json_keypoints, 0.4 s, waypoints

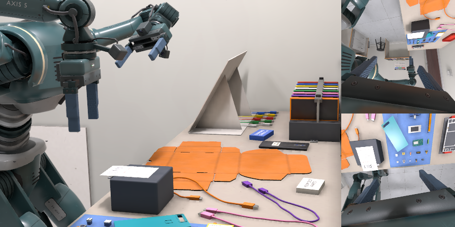R 323 -478 226, 0 0 -100, 0 -100 0, 110. L 340 -64 306, -29 -79 -54, 87 -45 20, 110. Base. Camera 659 -1480 432, -16 97 -19, 99 15 -3
{"right": {"points": [323.1, -477.5, 345.5, 323.3, -412.5, 225.5, 323.2, -542.5, 225.5]}, "left": {"points": [374.8, 31.1, 370.2, 396.9, -93.4, 318.9, 283.7, -35.0, 293.1]}, "base": [0.0, 0.0, 0.000]}

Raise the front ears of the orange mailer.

{"right": {"points": [323.2, -477.5, 345.6, 323.4, -412.6, 225.6, 323.3, -542.6, 225.7]}, "left": {"points": [374.2, 87.1, 330.3, 376.7, -19.8, 245.5, 322.3, 90.8, 204.1]}, "base": [0.4, -0.7, 0.000]}
